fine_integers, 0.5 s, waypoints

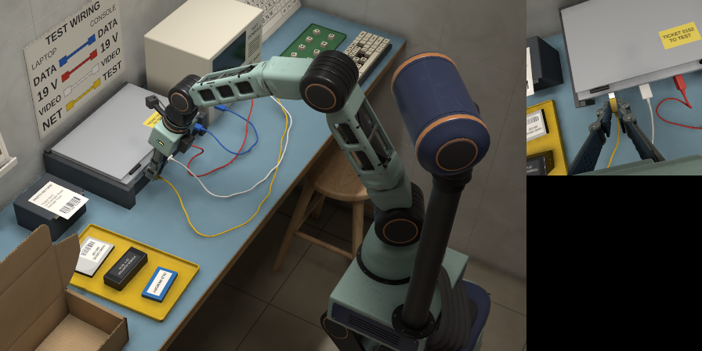R 611 71 75, 36 1 -93, 1 -100 -1, 14. Base. Camera -295 1242 1412, 34 -65 -68, -87 -49 4
61142,7092,7547,-30786,-74,-5650,1371,0,0,0

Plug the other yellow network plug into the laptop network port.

62918,7048,7556,-30780,-85,-5705,0,-4,-2,-1
